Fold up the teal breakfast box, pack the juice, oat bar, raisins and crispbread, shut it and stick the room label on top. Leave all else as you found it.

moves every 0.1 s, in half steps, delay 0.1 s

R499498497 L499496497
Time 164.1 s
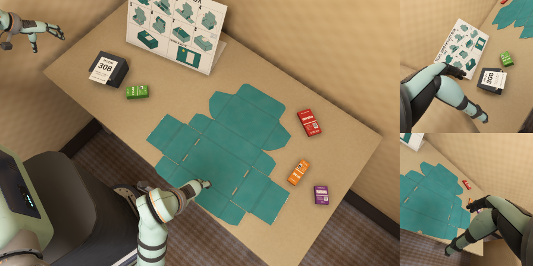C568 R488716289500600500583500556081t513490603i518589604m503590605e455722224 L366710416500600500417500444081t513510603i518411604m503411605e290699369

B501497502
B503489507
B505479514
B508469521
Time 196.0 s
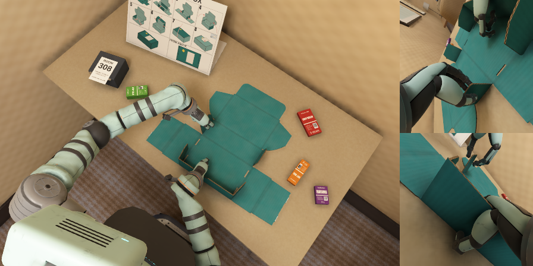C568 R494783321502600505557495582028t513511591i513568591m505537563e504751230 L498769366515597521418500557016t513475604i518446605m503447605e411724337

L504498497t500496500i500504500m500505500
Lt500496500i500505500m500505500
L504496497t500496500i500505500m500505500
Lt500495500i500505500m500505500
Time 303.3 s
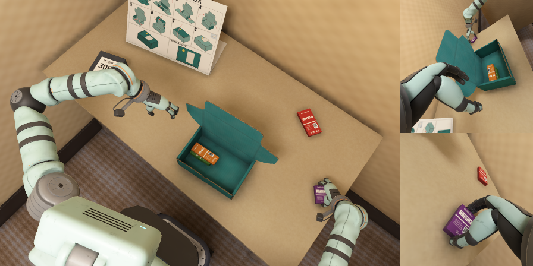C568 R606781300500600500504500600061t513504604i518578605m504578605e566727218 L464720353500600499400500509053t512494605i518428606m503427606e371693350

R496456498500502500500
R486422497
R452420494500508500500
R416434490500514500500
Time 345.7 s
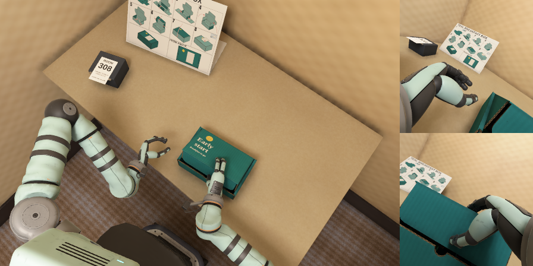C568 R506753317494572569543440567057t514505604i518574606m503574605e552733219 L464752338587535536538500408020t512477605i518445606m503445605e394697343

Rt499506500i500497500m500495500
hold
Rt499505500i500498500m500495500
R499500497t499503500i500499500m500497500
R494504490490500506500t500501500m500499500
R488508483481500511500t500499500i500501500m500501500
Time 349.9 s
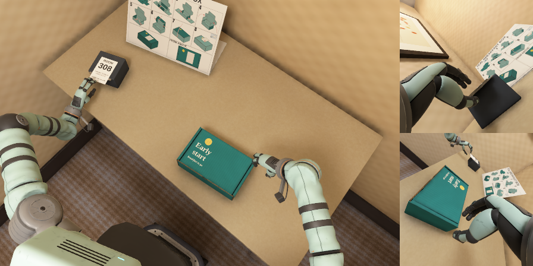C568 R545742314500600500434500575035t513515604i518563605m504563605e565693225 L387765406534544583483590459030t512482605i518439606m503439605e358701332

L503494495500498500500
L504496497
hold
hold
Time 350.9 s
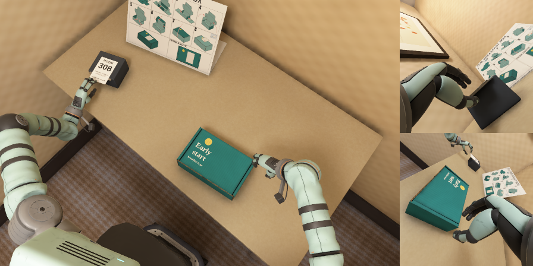C568 R545742313500600499434500575035t513515604i518563605m504563605e565693225 L388765405533544583483590459030t512482605i518439606m503439605e358700332

L505498509t500493500i500506500m500505500
L510498521
L512498526i500506500m500505500
L512498526t500494500i500506500m500505500
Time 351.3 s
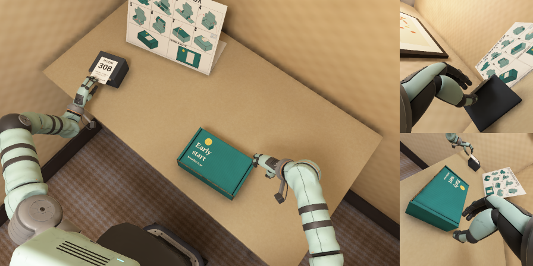C568 R545742313500600499434500575035t513515604i518563605m504563605e565693225 L389765409533544583484590459020t512476605i518444606m503443605e359702333

L509498518t500495500i500506500m500505500
L506496510t500495500i500507500m500505500
L503494504t500495500i500507500m500505500
Lt500494500i500507500m500505500
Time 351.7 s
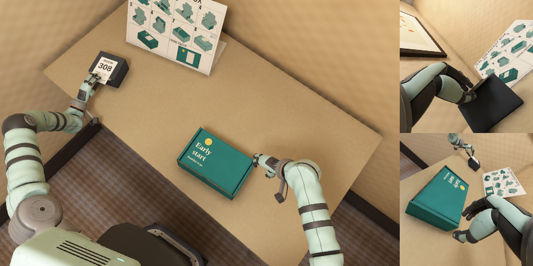C568 R545742313500600499434500575035t513515604i518563605m504563605e565693225 L391765413533544583484590459008t512471605i518451606m503449605e362704334

Lt500494500i500506499m500505500
Lt500494500i500503499m500505500
Lt500499499m500505500
L500498500t501493498i499507498m500501499
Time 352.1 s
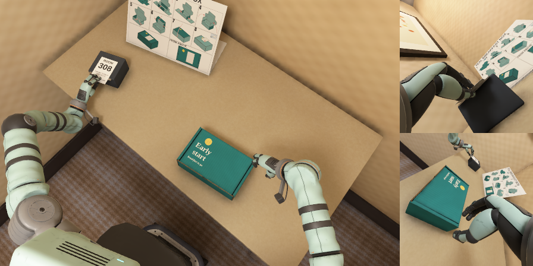C568 R545741313500600499434500575035t513515604i518563605m504563605e565693225 L391765413533544583484590459000t512467606i518454606m503454606e362704334

Lt501487495i499511496m500502498
Lt502481492i499514494m501504497
L499492497
L500488496i497515494
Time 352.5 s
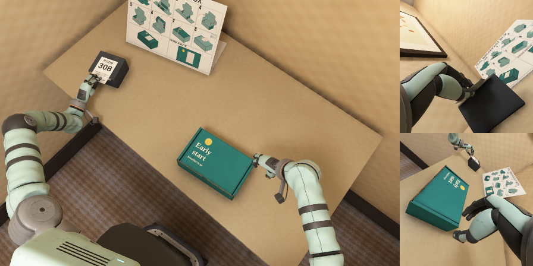C568 R545742313500600499434500575035t513515604i518563605m504563605e565693225 L391765413533544583484590459000t513465604i521456606m504455605e362704334

L502482492503500499500
R500496496 L498468486505500498500
L489432468510502498500e472452493
L486396453513502495500i494509496m500506497e453422479
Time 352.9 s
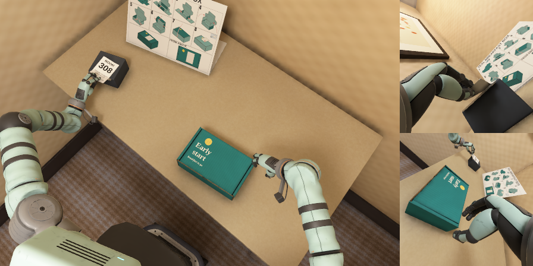C568 R545742313500600499434500575035t513515604i518563605m504563605e565693225 L390760411533542585485591461000t513465604i522460605m504454605e360701333

L493388443512502495500e444416465
Re498502504 L511398438508502497500e450428462
L553438435505504498500t506484494e474460480
L592478432503506499500e504492504
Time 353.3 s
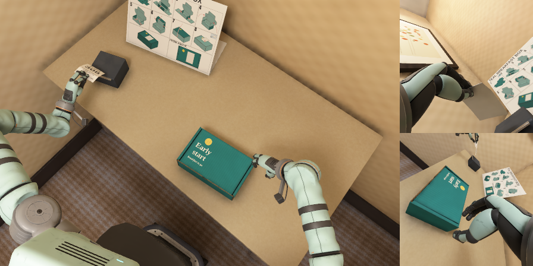C568 R545741313500600499434500575035t513515604i518563605m504563605e565692225 L391738399534535587487594467000t510464604i516459605m504454605e348683326

L610496432501508498500
L612500431501508498500
L612498428502508501500
L610498427502508501500
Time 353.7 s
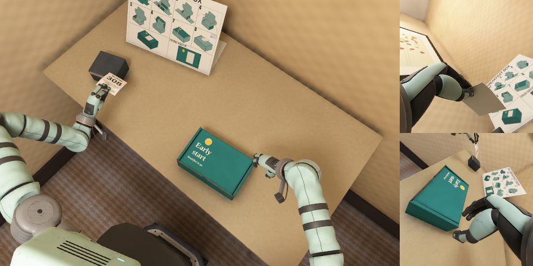C568 R545742313500600499434500575035t513515604i518563605m504563605e565693225 L415737384538535586486594468000t510464604i516458605m504454605e351684328

L610500427501506498500e556544535
L612500428501506498500t508484494m500507497e567548536
L611498430500508500500
L609500429
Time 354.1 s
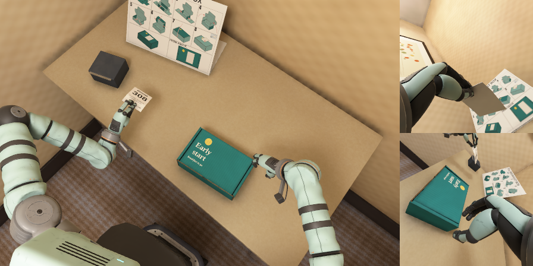C568 R545741313500600499434500575035t513515604i518563605m504563605e565692225 L439738368542534584485594469000t510465604i516458605m504454605e362693335

L609500429500506500500
L609498429500508500500e588560512
L607500428500508500500e595558507
L607500428502506501500e597560497
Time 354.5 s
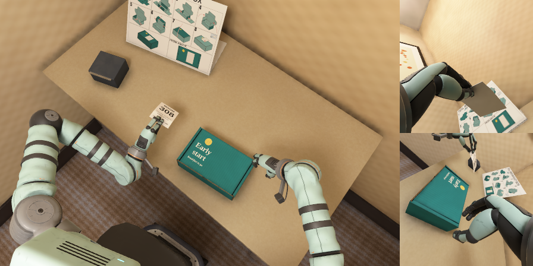C568 R545741313500600499434500575035t513515604i518563605m504563605e565692225 L464738352546535582483594470000t511465604i516458605m504455605e379707339

L609500429502506501500e600556487
L609498429500508500500e602548479
L607498428500508500500e604540471
L606498430500506500500e605532465
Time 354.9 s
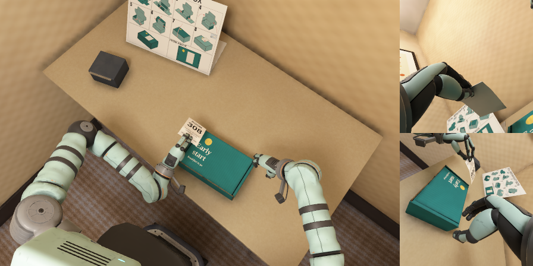C568 R545742313500600499434500575035t513515604i518563605m504563605e565692225 L488739337549534580482594471000t511465604i516458605m504455605e401720336

L603502431500506500500t508483493i501510496e604524458
L593510434497508501500e593516457
L556528454496506503500e560514465
L520546474494504504500e525516477
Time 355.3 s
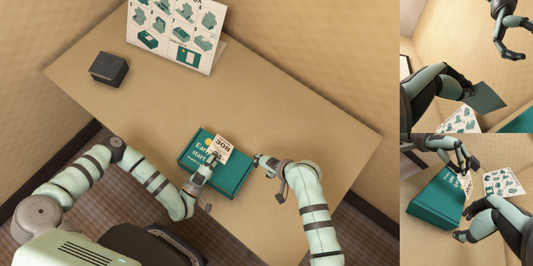C568 R546742313500600499434500575035t513515604i518563605m504563605e565692225 L510741322552535578480594471000t512465604i520459605m504455605e424727326

L501532489
L496508498
hold
hold
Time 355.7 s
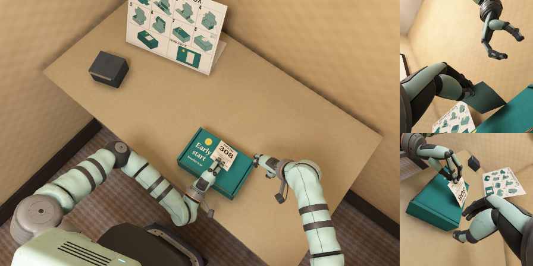C568 R545741313500600500434500575035t513515604i518563605m504563605e565692225 L511747320552538577479593469000t513465605i520459605m504454605e427730322

hold
hold
L495498502
L493498501
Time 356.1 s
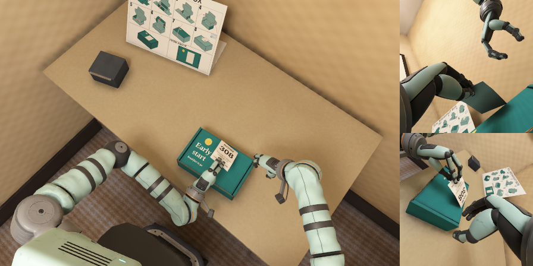C568 R546742313500600500434500575035t513515604i518563605m504563605e565693225 L512747320552538577479593469000t513465605i520459605m504454605e427730322

hold
L496498500t508483493m500507496
hold
hold
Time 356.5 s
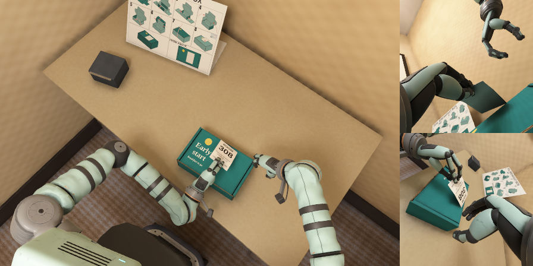C568 R545742313500600500434500575035t513515604i518563605m504563605e565693225 L511747320552538576479593469000t513465605i520459605m504455605e426730323

R487500509 L496498498495496491500
R474504516 L496500498488494483500
R471506519 L497502496486494479500
R471508522 L496502496487496480500
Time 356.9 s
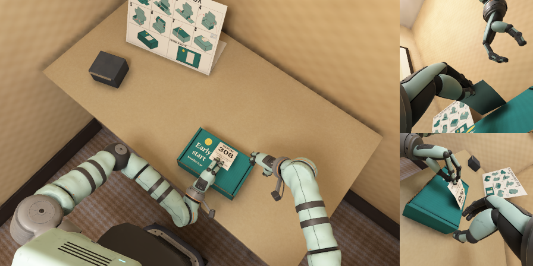C568 R542743315500600499434500575035t513515604i518563605m504563605e565693227 L511748320553538576487592463000t514465605i520458605m504455605e426732321

R472508520 L494508495490498488500
R471506519 L493514492
R472506520 L492516489e504504493
R472506520 L492518489497500501500
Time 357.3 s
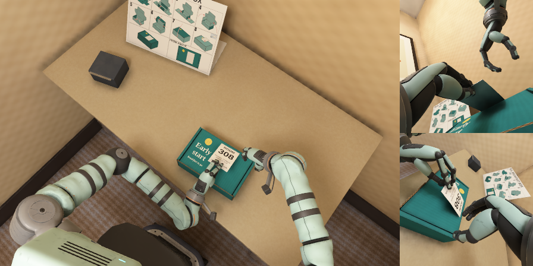C568 R537745320500600499434500575035t513515604i518563605m504563605e562695232 L510751319555539574494590457000t514465605i520458606m504455605e426735318

R471506519 L491522491496500504500
R472506520501502498500 L491522491494502504500
R472506520 L491520491494502504500
R471506519 L493520492494500504500
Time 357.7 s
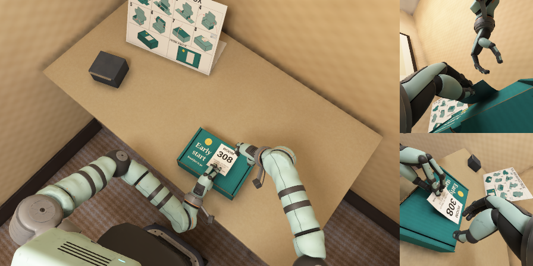C568 R531747325500600499434501575035t513515604i518563605m504563605e560696237 L509756317554542573492589454000t514465605i520458606m504455605e426737317

R472506520502500501500 L493516492494500504500
R472508520 L493514492494502504500i496511495
R469526518
R467542517
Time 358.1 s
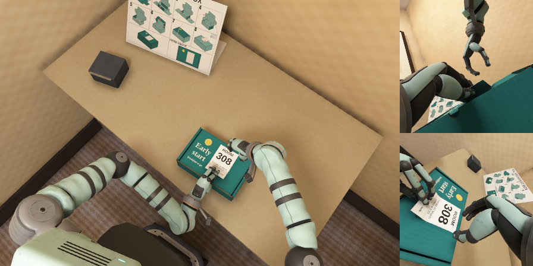C568 R525750330500600500434500575035t513516604i518563605m504563605e557698242 L508760315554547570489586451000t514465605i519458606m504455605e425738316

R471544513 L497496496
R480536508 Li499510496
R489528504
R496520498
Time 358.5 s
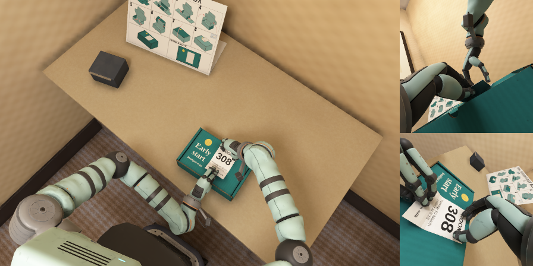C568 R520760333500600500434500575035t513516604i518563605m504563605e553703246 L508760315554547570489586450000t514465605i517457606m504455605e425738316

R497512496
R497512496
R499504497 L498498499
R496494494e503490504
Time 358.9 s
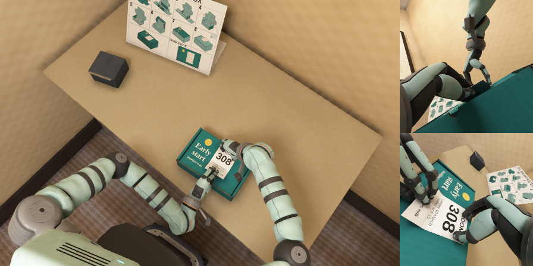C568 R520761333500600501435499576035t512515604i518563605m503563605e552705246 L508760315554547570489586451000t514465605i517457606m504455605e425738316

R487488480 Lt506483493
R478486469
R475494461
R476504463
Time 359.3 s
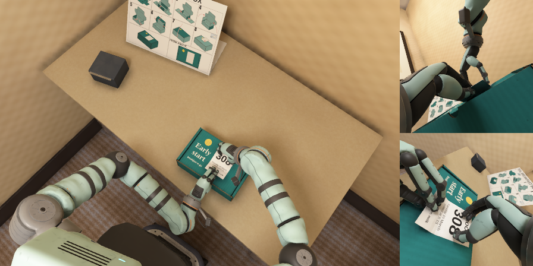C568 R517759328500600501435500576035t513515604i518563605m504563605e554702244 L508760315554547570489586451000t514465605i517457606m504455605e425738316

R484514479
R493520492
R497516496 Lt505483493
hold
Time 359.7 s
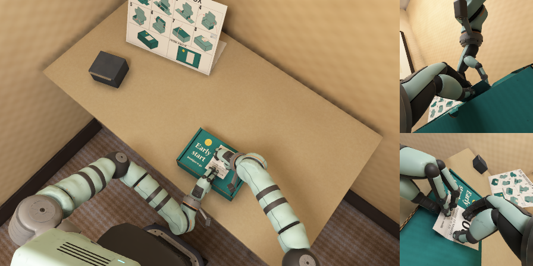C568 R515761325500600501435499576035t512515604i518563605m503563604e556703241 L508760315554547570489586451000t514465605i517457606m504455605e425738316

R497516496
Rm500501501
Rm500501502 Lt503487495i500508497m500505497
L495496497500502500500t501496499i500503499m500502499
L491494496500504500500t500501500i500499500m500499500
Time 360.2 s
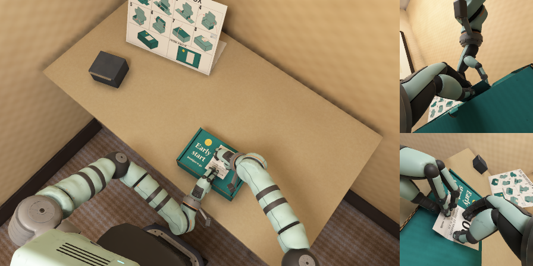C568 R514761325500600501435499576035t512515604i517563605m503563604e556703241 L508760315554547570489586451000t513465605i517457606m504455605e425738316

L491492496t500501500
Lt500501499i500498500m500497500
Rt501501501i501501501m501502503 L496492496t499501499i499497500m500497500e503494504
L497490496t499504499i499492500m500494500
